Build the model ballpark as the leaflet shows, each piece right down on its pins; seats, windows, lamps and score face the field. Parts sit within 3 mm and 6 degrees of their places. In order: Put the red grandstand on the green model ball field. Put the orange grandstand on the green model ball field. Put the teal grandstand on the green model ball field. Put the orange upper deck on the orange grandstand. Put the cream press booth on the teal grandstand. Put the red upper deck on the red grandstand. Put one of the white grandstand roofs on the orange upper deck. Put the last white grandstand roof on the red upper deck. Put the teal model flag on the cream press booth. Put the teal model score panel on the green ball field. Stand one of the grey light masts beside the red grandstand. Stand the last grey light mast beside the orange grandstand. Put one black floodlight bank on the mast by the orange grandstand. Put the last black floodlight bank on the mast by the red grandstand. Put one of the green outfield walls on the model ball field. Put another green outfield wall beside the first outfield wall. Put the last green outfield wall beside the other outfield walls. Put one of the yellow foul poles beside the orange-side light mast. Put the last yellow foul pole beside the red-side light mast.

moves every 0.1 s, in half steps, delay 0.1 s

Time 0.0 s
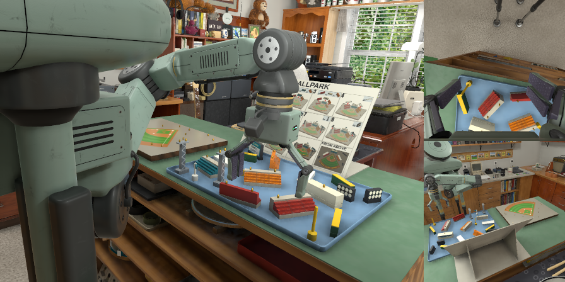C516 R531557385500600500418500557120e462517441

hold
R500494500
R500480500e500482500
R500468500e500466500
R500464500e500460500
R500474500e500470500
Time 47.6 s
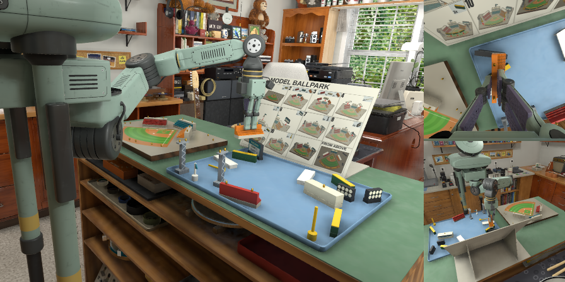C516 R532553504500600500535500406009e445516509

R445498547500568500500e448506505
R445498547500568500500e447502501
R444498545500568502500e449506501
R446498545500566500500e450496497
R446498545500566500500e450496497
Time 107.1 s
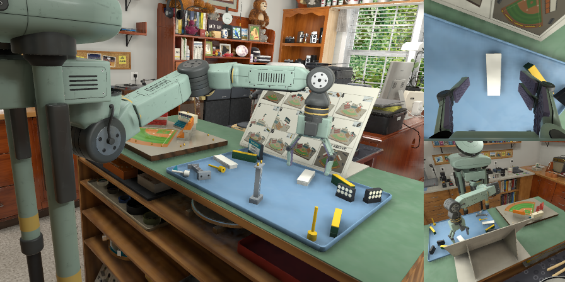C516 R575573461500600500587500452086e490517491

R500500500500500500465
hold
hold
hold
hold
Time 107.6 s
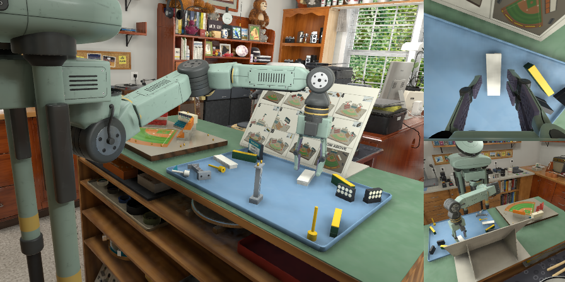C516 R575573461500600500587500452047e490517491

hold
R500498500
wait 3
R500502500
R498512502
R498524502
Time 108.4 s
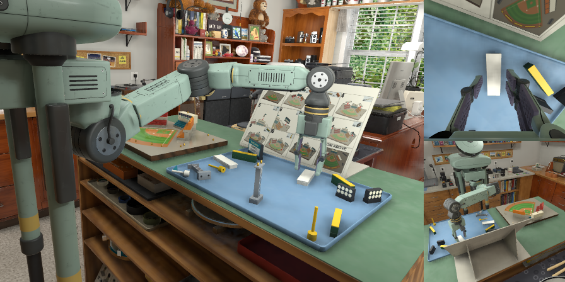C516 R575573461500600500587500452047e490517491

R498526502
R498522500
R500514500
R500506500
hold
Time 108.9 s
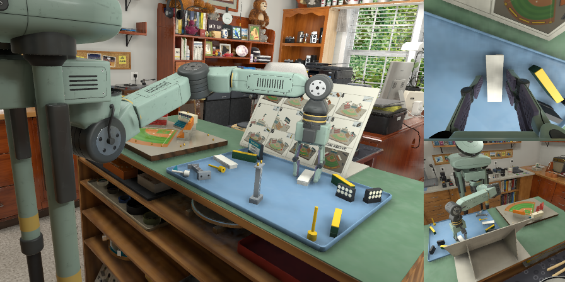C516 R575578462500600500587500452047e490519492

hold
hold
R500500500500500500478
hold
hold
hold
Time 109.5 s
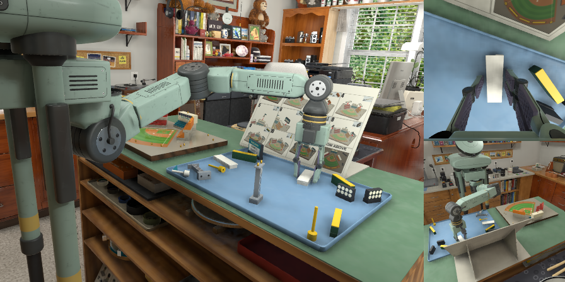C516 R575578462500600500587500452040e490519492

hold
hold
hold
R500500500500500500492
R498488502
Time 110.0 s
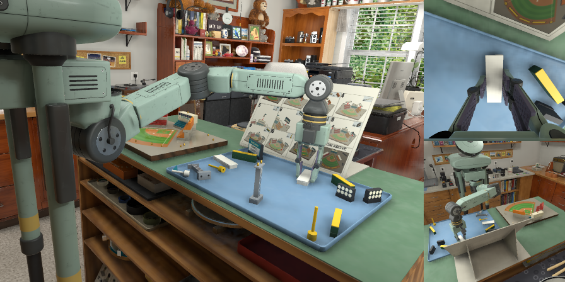C516 R575578462500600500587500452030e490519492

R497468505
R481444516500498500500
R459426536500494500500
R435428557500490500500
R416446576500488500500e411476542
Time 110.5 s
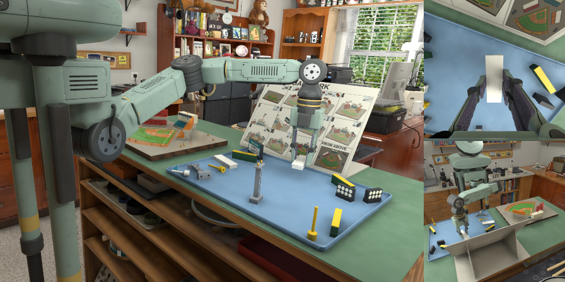C516 R567564468500600500589500455030e481512495

R406466584500488502500e405508554
R402478587500486502500e403514550
R400484587498486502500e398508541
R402484585498486502500e398500529
R402484585500486502500e398500520
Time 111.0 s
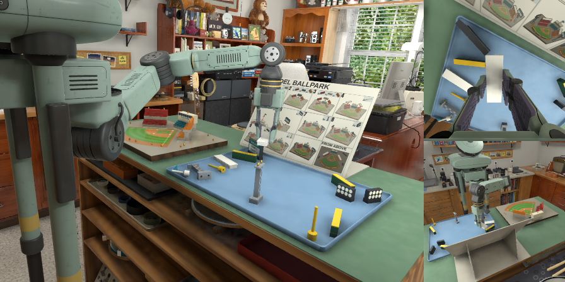C516 R545558489501600500594499465030e460513505

R400484587500486502500
R400484587500486502500
R402484587500486502500
R402484587500486502500
R401484589500486500500
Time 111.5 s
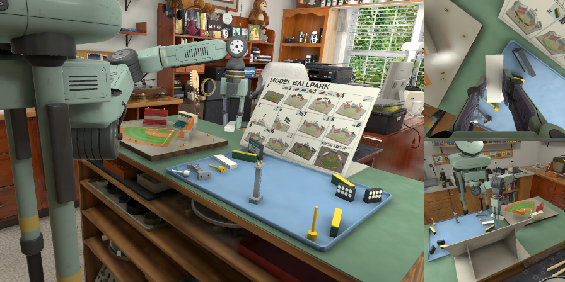C516 R516553514500600500598500478030e429513508

R404484587500488500500e421494487
R401484589500486502500
R402486585500486502500
R407492580500486500500
R423500568500490500500
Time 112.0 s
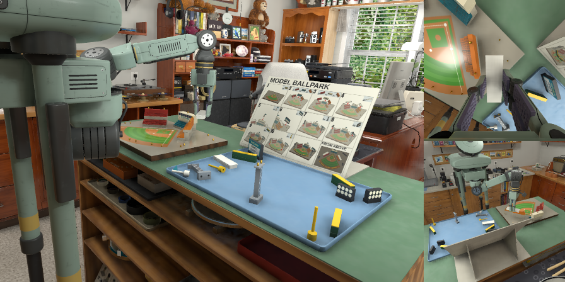C516 R494550534500600500599500489030e413513505

R447510548500492502500
R471514527
R488510511
R497504503
hold
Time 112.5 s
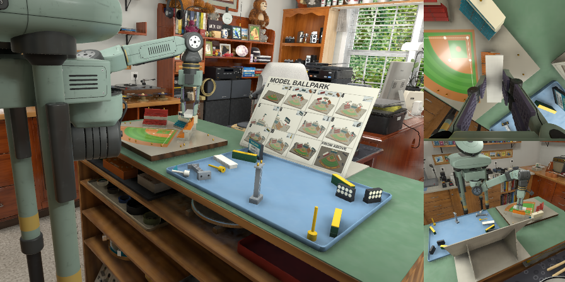C516 R483551543500600500600500494030e406515504

hold
R500502500
R500506498
R500510498
R500512500
R500510500
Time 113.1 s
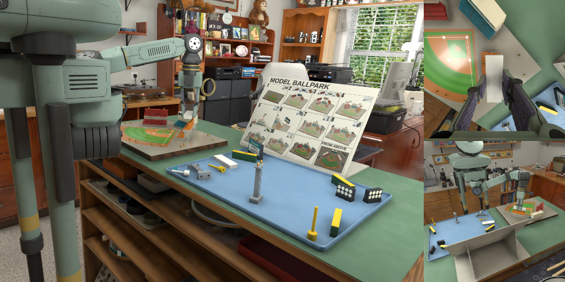C516 R483553543500600500600500494030e406516504

R500510500
R500510500
R500512502
R500510500
R500506500
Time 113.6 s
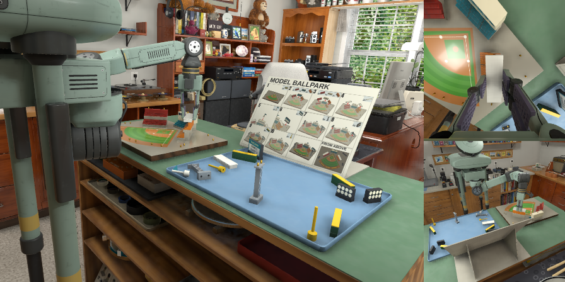C516 R483556543500600500600500494030e405517504

hold
hold
R500500500
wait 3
R500500500500500500517
hold
hold
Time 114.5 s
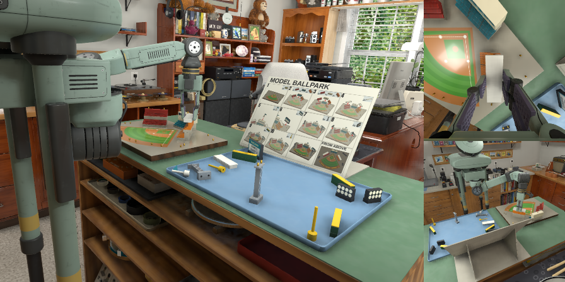C516 R483556543500600500600500494037e405517504

hold
hold
hold
R502492500
R503470495
R510454481500494500500
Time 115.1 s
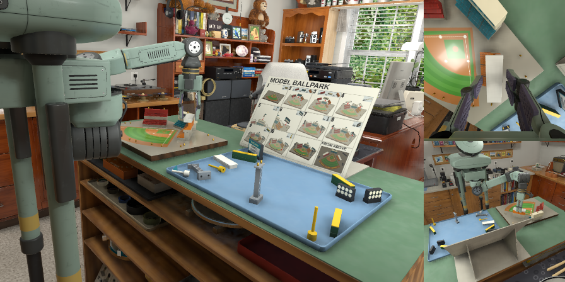C516 R484555543500600500600500494047e405517504

R530450450500484500500
R548468422500476500500
R560504403500472500500
R562538400500470500500
R560556401498470500500e523504509
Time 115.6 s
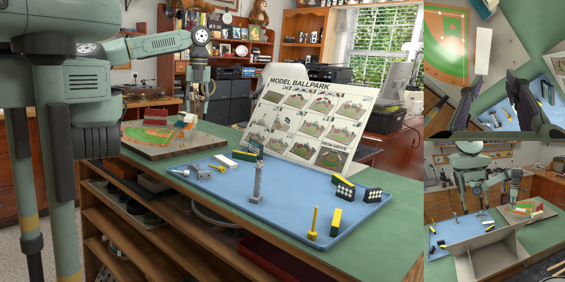C516 R492548528500600501600500509047e409509502

R560562401498470498500e532528524
R562566398500470498500e542526524
R560564401500470498500e550524524
R558560401498472500500e561530525
R553552415498474498500e560522520
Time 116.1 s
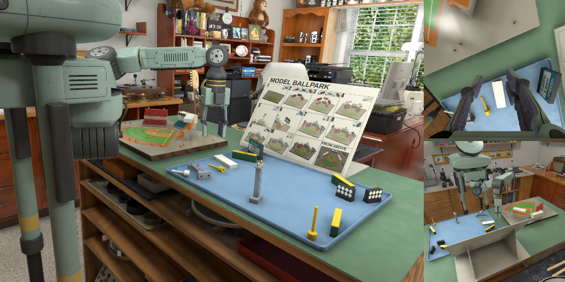C516 R508563502500600501593500536047e418512507

R541542434498480498500e547510510
R524526460500488498500
R512512479500494500500
R505504493
hold
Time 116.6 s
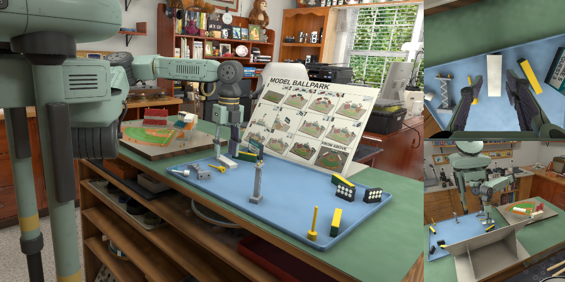C516 R517573487500600501587500550047e429515509

hold
R500512500
R502522498
R502526498500498500500
R502520500
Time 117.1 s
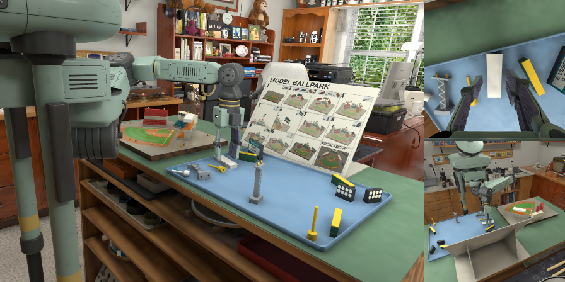C516 R517575487500600500587500550047e430516509

R500514500
hold
R500502500
hold
hold
R500500500500500500478
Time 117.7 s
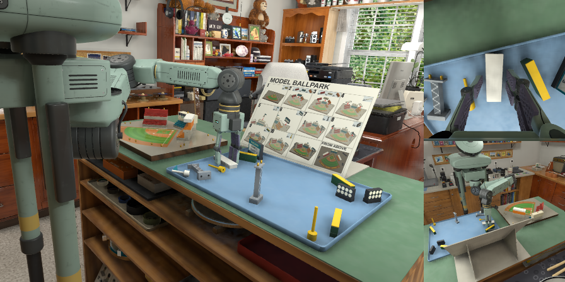C516 R517578487500600500586500550047e430517510

hold
hold
hold
hold
hold
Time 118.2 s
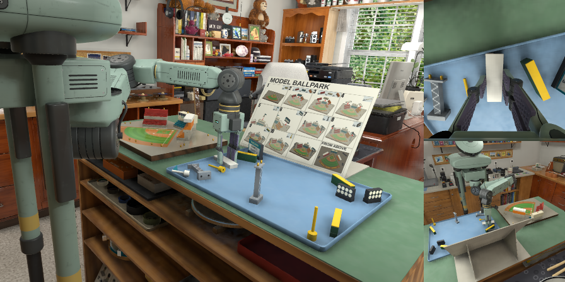C516 R517578487500600500586500550031e430517510

hold
R500500500500500500492
R500488500
R500464500
R497430505500504500500
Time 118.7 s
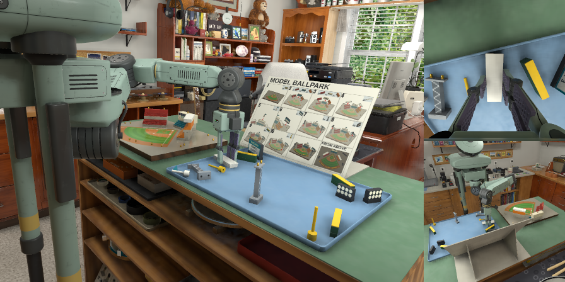C516 R517575487500600500586500550030e430515509

R490400512500508500500
R478394529500518500500e479478488
R464404549500530500500
R450430568498542500500
R441460578498548502500
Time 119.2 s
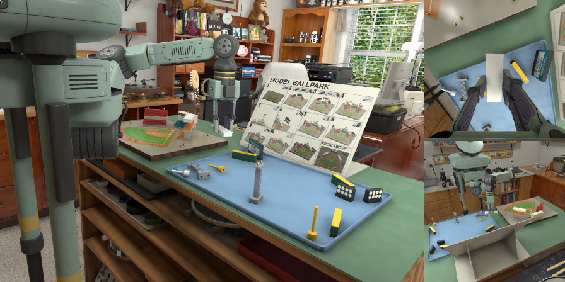C516 R512553494501600500594499535030e425511507

R438480583500552502500
R439492585502552502500e450522497
R437496586502552502500e446510489
R435498586500552502500e447498483
R435498586500554500500e453496484
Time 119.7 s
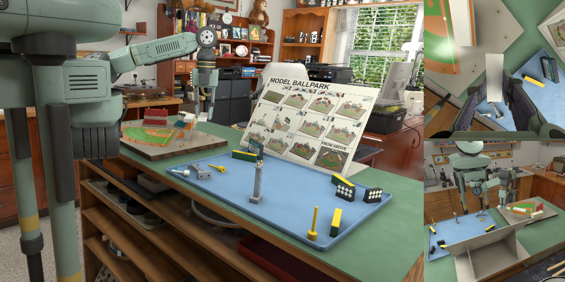C516 R496548516500600500599500489030e412516506

R439498585502552500500e462504488
R437496586502554500500e466496485
R439498585502552500500e475498489
R438496583502552502500e481494490
R437498586502554502500e486494491
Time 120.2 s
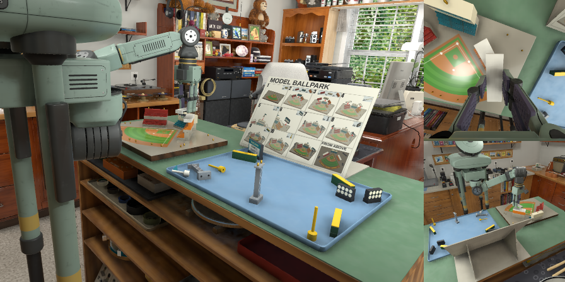C516 R480547538501600499584499445030e402516503

R438496583502554500500e493500497
R436496584500554500500
R438498583500552502500
R439498585502552502500
R439498585502552500500
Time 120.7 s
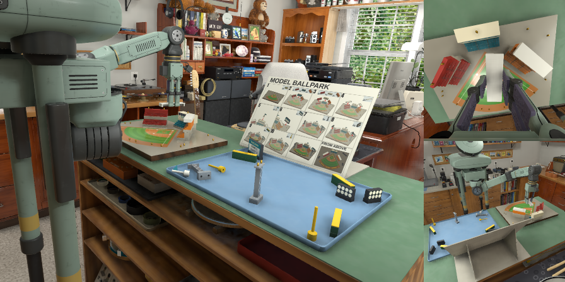C516 R461546563500600499544499410030e402517503

R438500583502552500500
R440504583502552502500
R442510580502552502500
R455518565502542502500
R469528544502528502500
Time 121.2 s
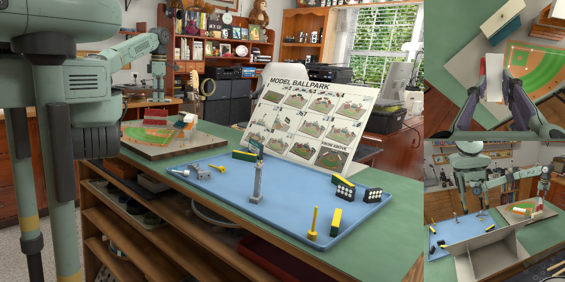C516 R447547582500600499505499400030e409518506

R485526526502516502500
R494516511
R501504504
hold
hold
R500500500
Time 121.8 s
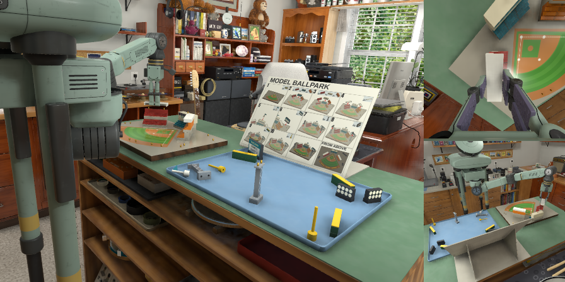C516 R444551587500600500495500400030e412520508

hold
R500502500
R500506498
R500510498
R500512498
R500512500
R500510500
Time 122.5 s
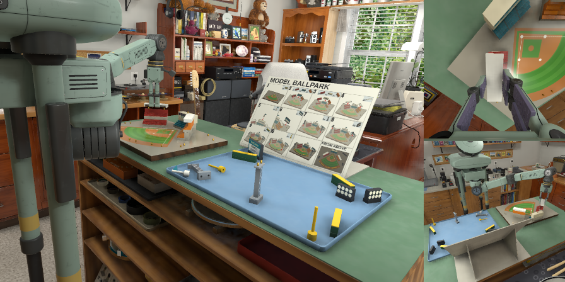C516 R444553587500600500495500400030e411521508

R500510500
R500510500
R500508500
R500506500
hold
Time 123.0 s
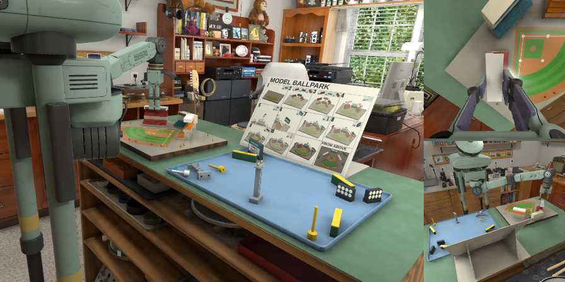C516 R444556587500600500495500400030e410523508

R500502500500502500500
hold
hold
R500502500500500500511
hold
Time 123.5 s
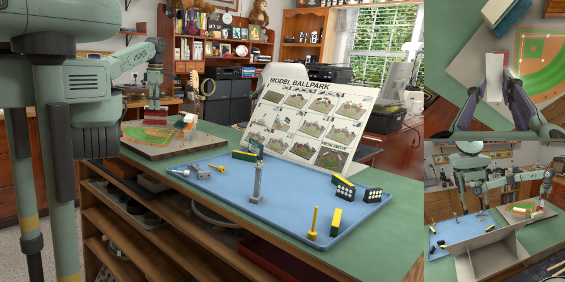C516 R444556587500600500494500400030e409523508

hold
hold
R500496500
R500476500
R503456495500504500500
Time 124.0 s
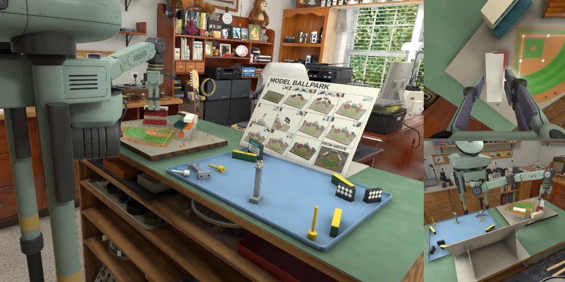C516 R444556587500600500494500400041e410522508

R512458469500520500500
R522474440500540502500e452482476
R527492420500552502500e436482469
R532502413500558500500
R532510411498558498500
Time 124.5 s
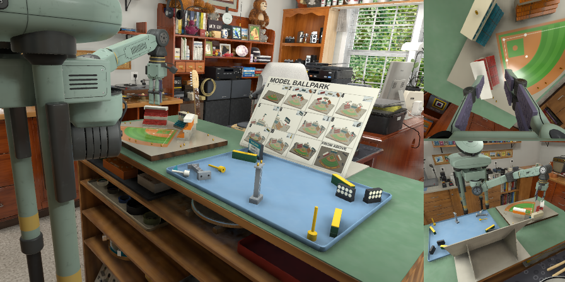C516 R449548573499600501465501406041e399518502

R530514414498558498500e453490471
R532514411498560498500e459486470
R533512409498560498500
R532514411496558499500
R532514413496558501500
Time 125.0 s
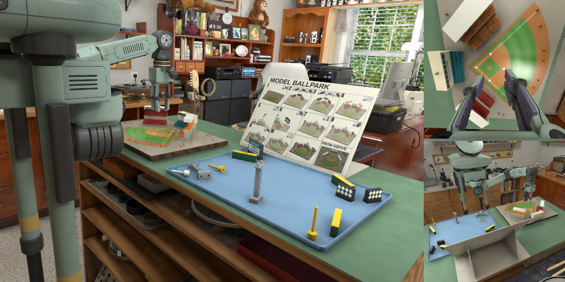C516 R456551553500600501426501433041e390517496

R534514411498560500500
R532512413498558498500e482490483
R532514413498558498500e486484483
R532512411498558500500e492498493
R534514411498560500500e497514505
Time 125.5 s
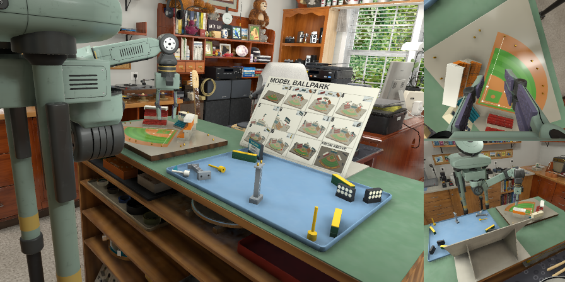C516 R464555530500600501402500480041e385517493

R532514413498558500500
R532514413498558498500
R532512413498558498500e511512512
R534512411498560500500e513486503
R532512411498558500500e517480504
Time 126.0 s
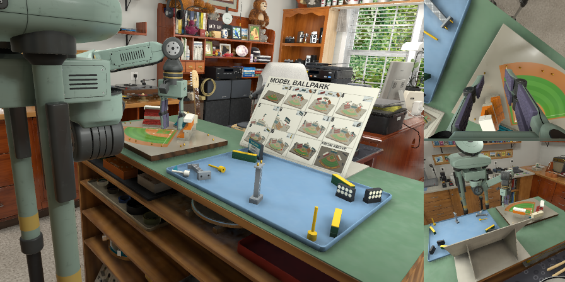C516 R472558507500600501405500532041e386520495

R532514411498558500500e526496517
R532514413498558500500e535508527
R534512413498558498500e544512531
R534512413498558498500e552508532
R532514413498558500500e560502532
